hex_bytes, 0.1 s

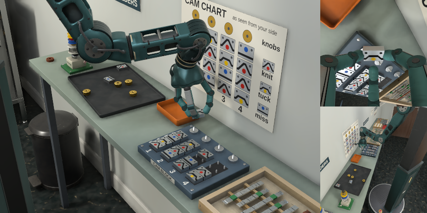R 100 644 1074, 26 95 -16, 73 -30 -61, 31, tips 0 -28 152, 24 14 152, -14 8 149. Base. Camera 729, -1 50 87, 100 1 0

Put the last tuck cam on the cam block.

7508E183D881713960E2A800800800800800800800800800800800800
